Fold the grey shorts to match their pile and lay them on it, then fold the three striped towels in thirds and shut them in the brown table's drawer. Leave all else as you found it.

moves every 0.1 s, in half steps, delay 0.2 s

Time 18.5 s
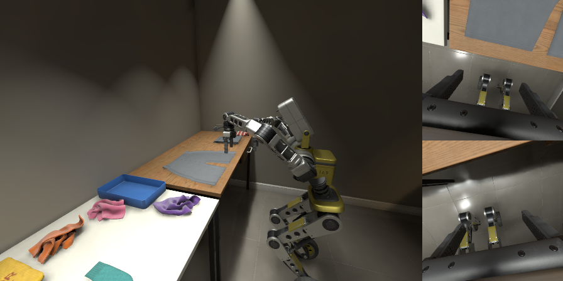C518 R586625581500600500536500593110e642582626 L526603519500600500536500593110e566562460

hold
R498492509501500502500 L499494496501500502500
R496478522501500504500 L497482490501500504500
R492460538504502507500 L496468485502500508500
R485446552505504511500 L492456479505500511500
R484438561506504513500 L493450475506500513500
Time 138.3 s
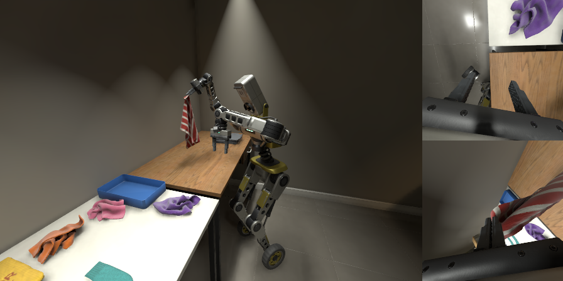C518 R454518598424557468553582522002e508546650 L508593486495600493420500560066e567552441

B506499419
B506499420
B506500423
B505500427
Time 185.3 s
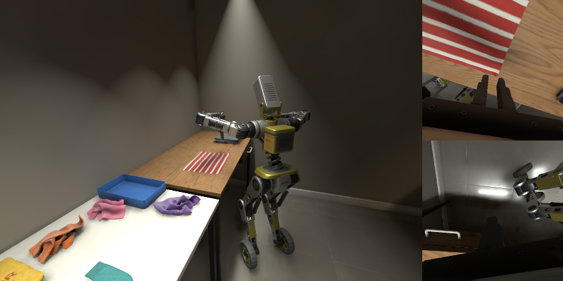C518 R633629646500600499496499400000e704571634 L523619629508600498521500598018e482560568

L498500499 B500500492
hold
hold
hold
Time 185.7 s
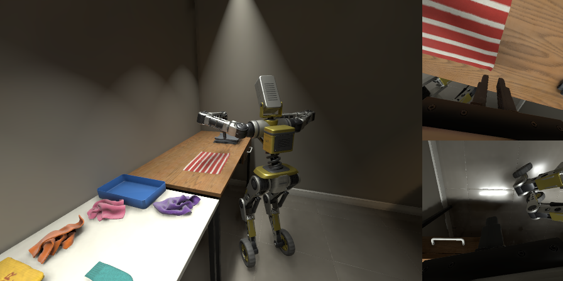C518 R639629644500600499490499400000e709571628 L528619633508600498527500596018e483560575

hold
R497506518505494503540
R493512535508488506540
R488518555513480509533
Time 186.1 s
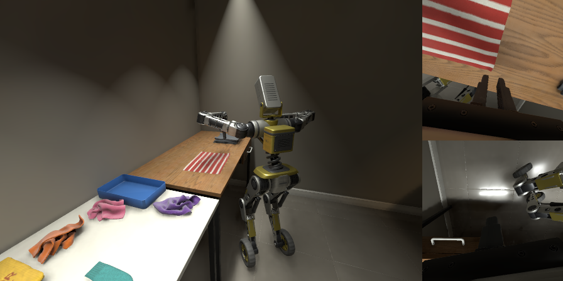C518 R639629644500600500491500400000e709571628 L528619633508600498527500596018e483560575

R484522569518474512500
R483524573518472514500
R482526571521472515500
R483526567521472515500
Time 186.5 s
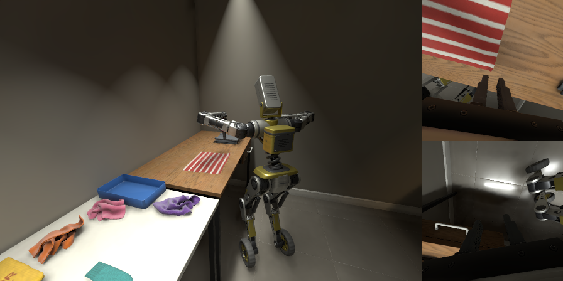C518 R636633657492599510507510401041e709573628 L528619633508600498527500596018e483560575

R485526564520472513500
R484528561520472513500e495510504
R481528557518472514500
R481528553518472514500
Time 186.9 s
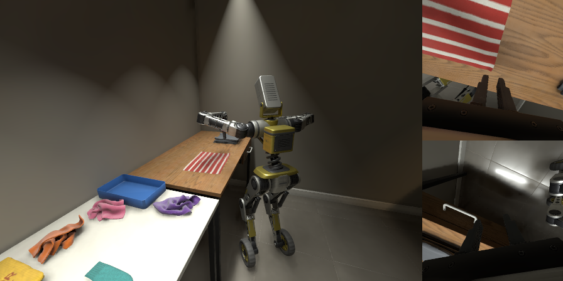C518 R632640674477595522528528408041e708577629 L528618633508600498527500596018e483560575

R480530549521472515500
R481530545523474514500
R483530542525478514500
R482530540527482513500
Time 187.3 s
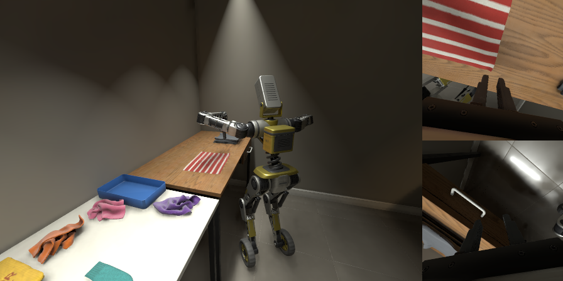C518 R628646683463589528541543419041e708580630 L528619633508600498527500596018e483560575

R482530540528486513500
R482532538531488514500
R483532536533488514500
R483532536533488514500
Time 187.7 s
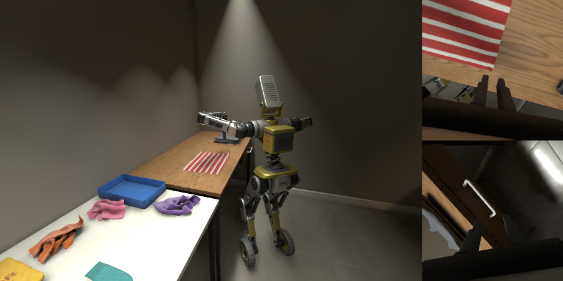C518 R624653694449575542546565439041e706587630 L528619633508600498527500596018e483560575

R482534534531488514500
R483536530531488514500
R484534525531488514500
R484536523531488514500
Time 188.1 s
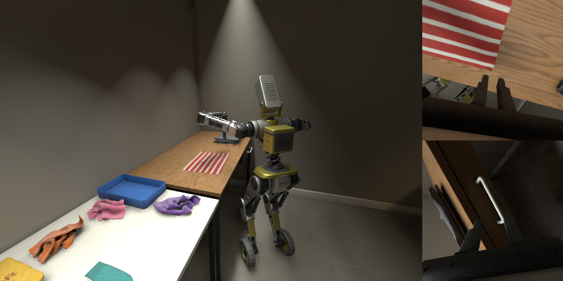C518 R621660700439561552544580458041e704593631 L528619633508600498527500596018e483560575

R485536521531488514500
R487530514524492512500
R492520508519494507500
R497510505
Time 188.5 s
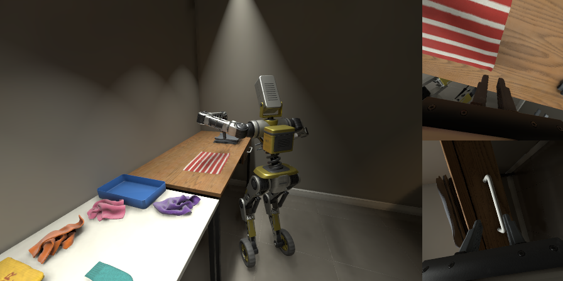C518 R617668705429541557538591481041e700607629 L528619633508600498527500596018e483560575

R499504502502500501500
hold
hold
R497504503500500500494
